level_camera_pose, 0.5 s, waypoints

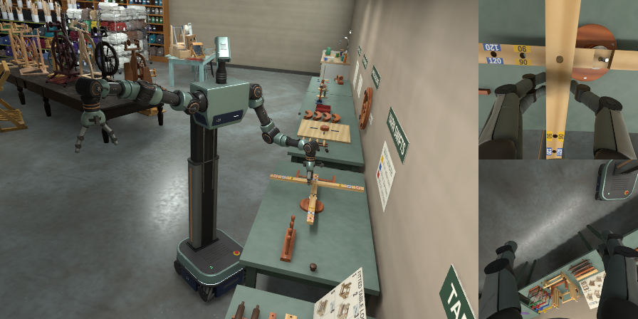R -546 574 1267, 0 100 0, 75 0 67, 126, tips 0 -75 146, 12 74 147, -12 74 147. L 498 1037 1887, 8 100 -2, -26 0 -97, 29, tips 0 23 145, 12 -23 146, -12 -23 146. Base. Camera 1170, 2 43 90, 100 -5 0
R363644567500600500575500567126t500500500i500500500m500500500 L625759722508600498474500403029t500500500i500500500m500500500 B500500500

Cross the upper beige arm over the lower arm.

L621760709509600498474500403015t500471486i500526490m500524491
